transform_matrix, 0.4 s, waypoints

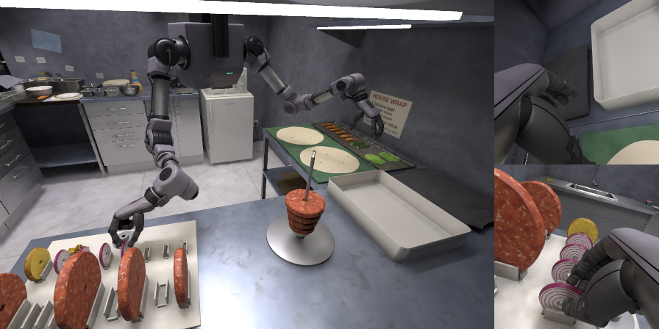R 446 -572 65, 24 -39 -89, -51 -83 23, 14, tips 15 33 125, 22 62 125, 5 62 126, -11 40 66, -27 38 60. L 592 425 207, 0 0 -100, -100 0 0, 96, tips 15 12 123, 26 -105 124, 5 -106 125, -16 -106 122, -40 -102 103. Base. Camera 1020 -592 590, -67 55 -50, 63 78 1
right matrix: 0.822 -0.514 0.245 0.446 -0.400 -0.828 -0.393 -0.572 0.404 0.225 -0.886 0.065; gripper: 0.014; thumb: 0.015 0.033 0.125; index: 0.022 0.062 0.125; middle: 0.005 0.062 0.126; ring: -0.011 0.040 0.066; little: -0.027 0.038 0.060
left matrix: 0.000 -1.000 0.001 0.592 -1.000 0.000 0.000 0.425 0.000 -0.001 -1.000 0.207; gripper: 0.096; thumb: 0.015 0.012 0.123; index: 0.026 -0.105 0.124; middle: 0.005 -0.106 0.125; ring: -0.016 -0.106 0.122; little: -0.040 -0.102 0.103
base: 0.000 0.000 0.000

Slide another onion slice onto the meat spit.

right matrix: 0.822 -0.514 0.246 0.447 -0.400 -0.828 -0.393 -0.573 0.406 0.225 -0.886 0.062; gripper: 0.000; thumb: 0.015 0.039 0.125; index: 0.022 0.054 0.125; middle: 0.005 0.052 0.126; little: -0.027 0.038 0.059
left matrix: 0.000 -1.000 0.001 0.592 -1.000 0.000 -0.001 0.424 0.001 -0.001 -1.000 0.207
